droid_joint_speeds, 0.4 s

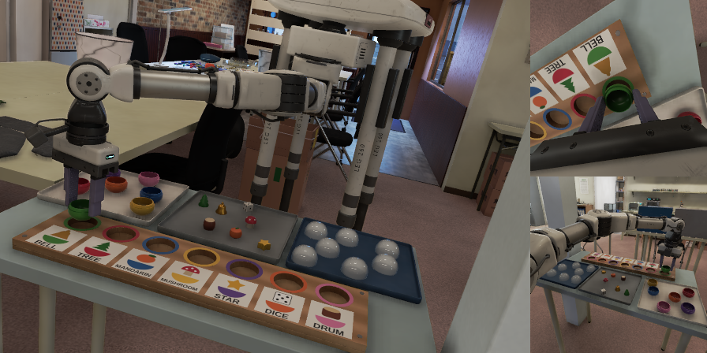R joints -16 97 98 60 -100 -87 -43, 881 -154 58, 0 0 -100, -1 -100 0, 48. Torso joints 511. Base. Camera 1405 417 411, -87 -38 -32, -45 88 17

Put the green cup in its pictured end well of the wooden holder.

[0.00, -0.08, 0.02, 0.00, 0.06, 0.05, 0.00, 0.58, 0.000, 0.000, 0.000, 0.000]
